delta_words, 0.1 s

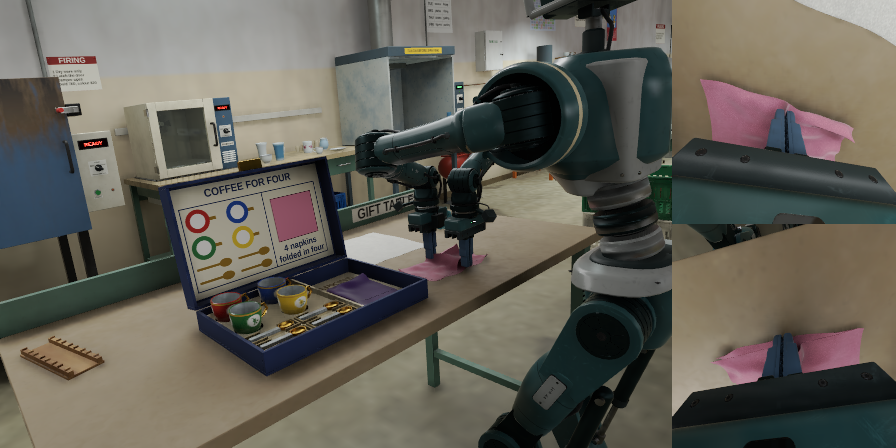R 295 423 1188, 1 100 -1, -75 0 -66, 2. L 219 421 1271, 3 100 -4, 75 0 66, 2. Base. Camera 449, -2 24 97, 100 10 0

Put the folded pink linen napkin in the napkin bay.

R up 1 close 2 L up 1 close 1 B500500500
